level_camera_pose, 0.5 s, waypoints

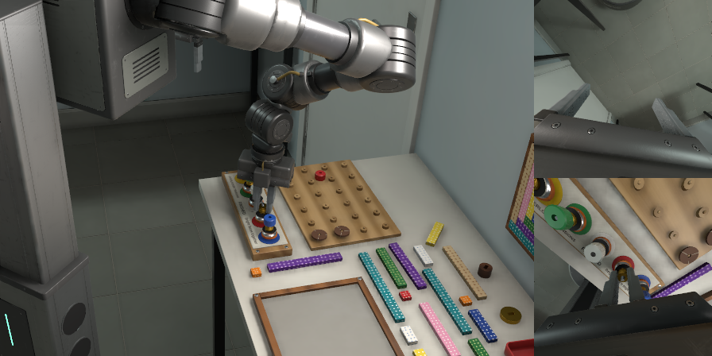R 25 944 1265, -3 100 0, 97 3 -24, 16. L -202 840 1739, 0 100 0, -88 0 48, 110. Camera 1010, 2 57 82, 100 -3 0
R506736566497600500597503476016 L450710685500600500412500548110

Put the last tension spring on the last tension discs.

R506738566500600500597500476035
